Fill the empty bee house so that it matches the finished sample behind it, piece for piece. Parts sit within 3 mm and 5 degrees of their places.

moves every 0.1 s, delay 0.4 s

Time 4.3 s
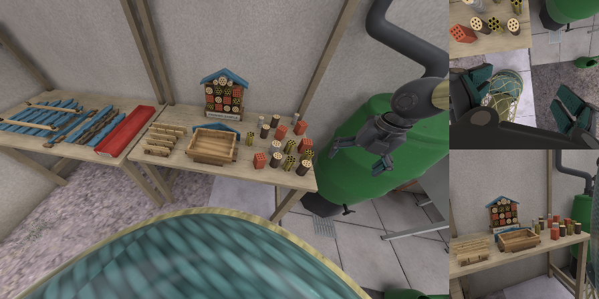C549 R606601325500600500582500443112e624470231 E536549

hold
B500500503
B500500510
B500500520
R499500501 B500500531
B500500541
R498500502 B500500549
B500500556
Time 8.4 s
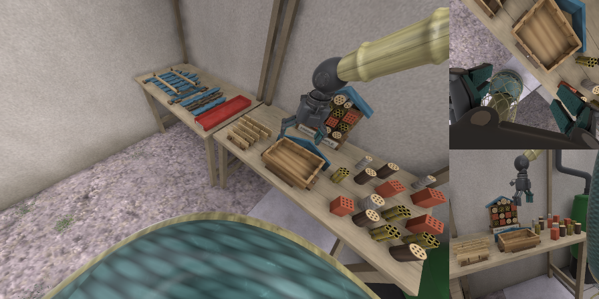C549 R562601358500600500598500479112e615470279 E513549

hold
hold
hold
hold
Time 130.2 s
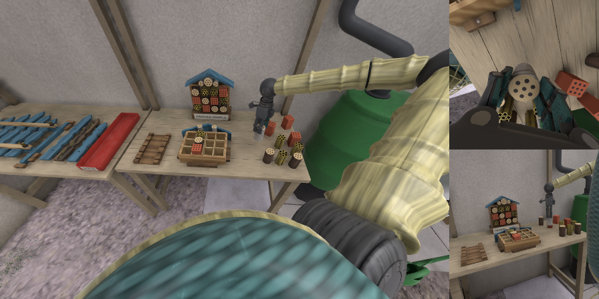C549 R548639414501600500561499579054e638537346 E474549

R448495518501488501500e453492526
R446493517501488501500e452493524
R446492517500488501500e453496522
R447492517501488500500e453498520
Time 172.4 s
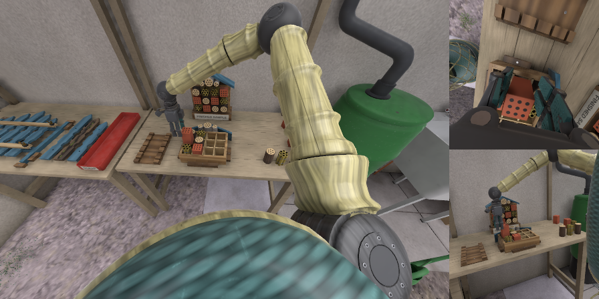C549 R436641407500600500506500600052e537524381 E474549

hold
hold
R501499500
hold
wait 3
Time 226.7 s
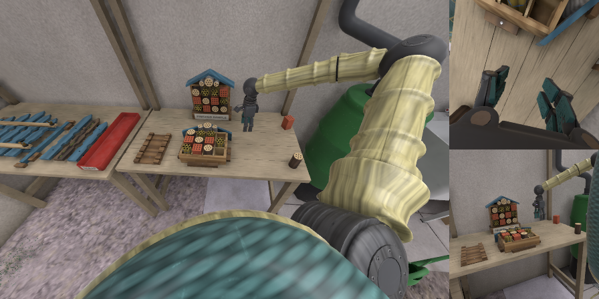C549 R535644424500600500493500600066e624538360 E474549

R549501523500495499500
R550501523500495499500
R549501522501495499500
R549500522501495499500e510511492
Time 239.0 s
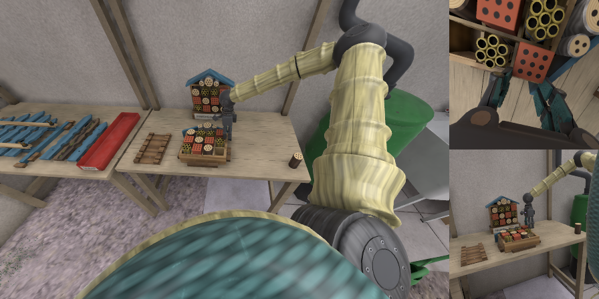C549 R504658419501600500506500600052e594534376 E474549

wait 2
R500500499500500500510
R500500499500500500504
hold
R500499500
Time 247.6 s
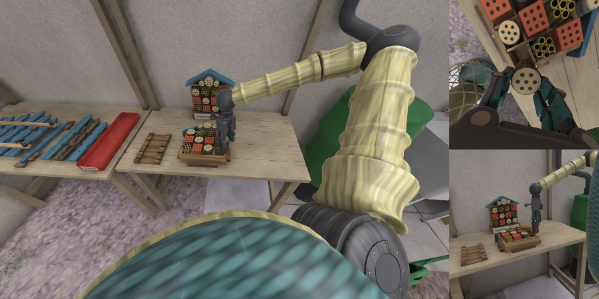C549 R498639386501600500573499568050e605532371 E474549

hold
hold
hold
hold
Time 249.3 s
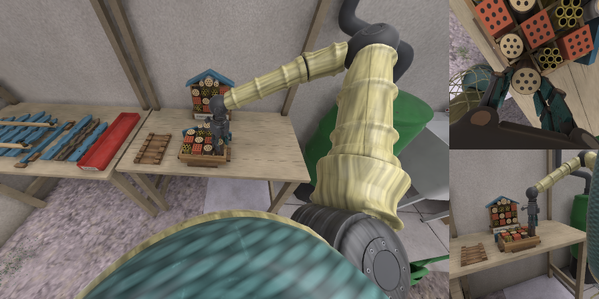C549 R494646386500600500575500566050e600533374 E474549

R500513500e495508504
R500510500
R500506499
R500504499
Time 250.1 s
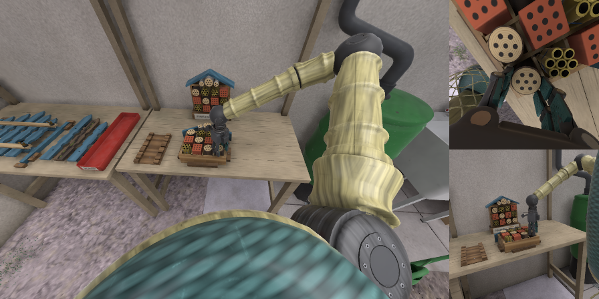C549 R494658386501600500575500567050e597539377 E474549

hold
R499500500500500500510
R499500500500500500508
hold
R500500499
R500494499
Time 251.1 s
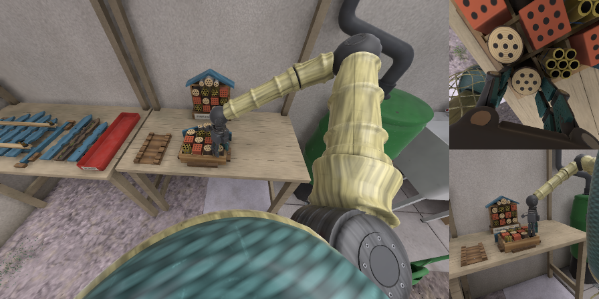C549 R494659386500600500574500567059e596539377 E474549

R517454496e528486480
R529462494e539495476
R541473492e548506472
R548485491e553515469
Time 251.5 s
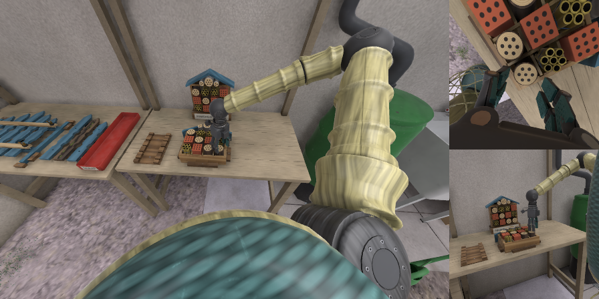C549 R495644386500600500574500567084e603532372 E474549

R550493490e551524468
R546497490e549527468
R539498492e538525472
R530499494e528522478
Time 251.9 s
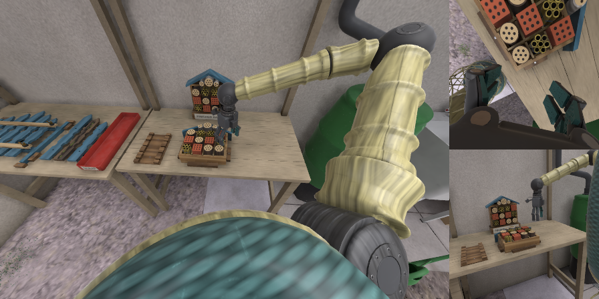C549 R508630384500600500575500567091e623534360 E474549

R520499495e518516485
R511500497e509509492
Re502503498
R500500500500500499500
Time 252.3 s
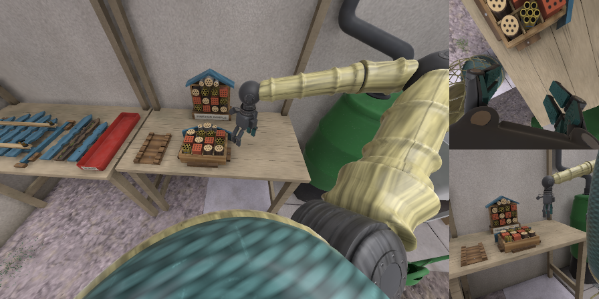C549 R525628381499600500575500567091e638543350 E474549

hold
hold
hold
hold
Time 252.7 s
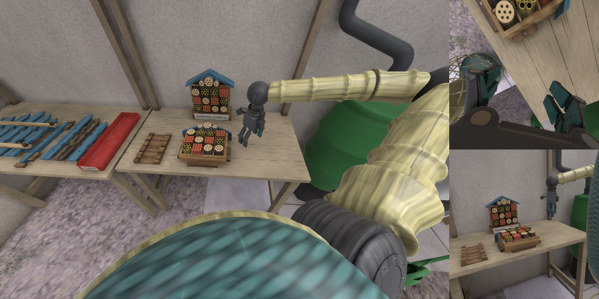C549 R531628379500600500575500567091e644547346 E474549

hold
hold
hold
hold
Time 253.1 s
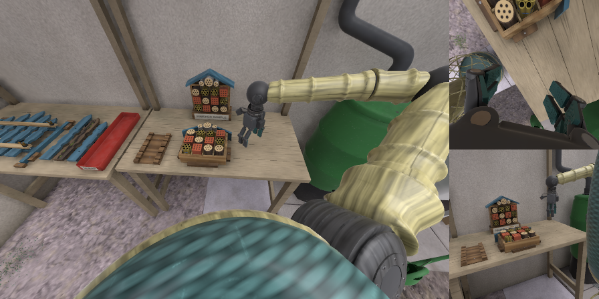C549 R531628380501600500575500567091e643547346 E474549

hold
hold
hold
hold
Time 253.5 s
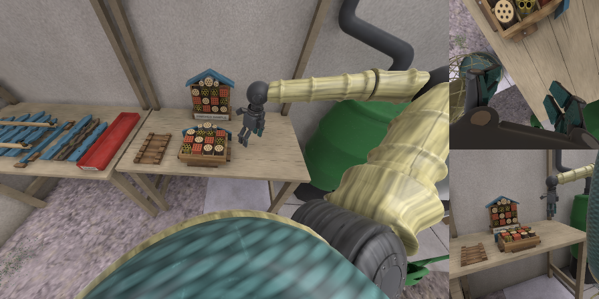C549 R531628380501600500575500567091e643547346 E474549

done
